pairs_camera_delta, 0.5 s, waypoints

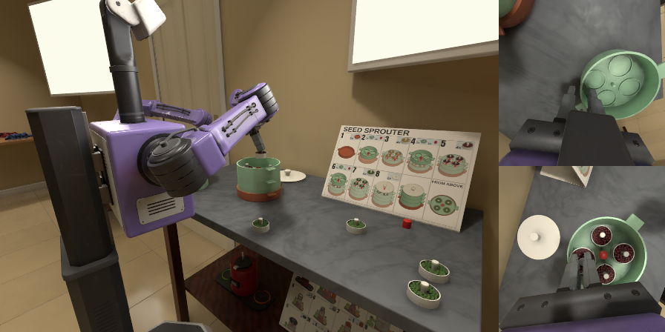R 48 -76 1014, 40 90 17, -24 28 -93, 11. L -200 -4 1118, 4 96 28, -98 10 -19, 26. Base. Camera 396, -4 -96 -28

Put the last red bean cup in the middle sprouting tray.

R: position x=+2 y=+41 z=+12 rotation rx=-0.3 ry=-0.1 rz=+0.1 grip=-11 | L: position x=+2 y=+52 z=+15 | base forward=+0 left=+0 turn_left=-0.1
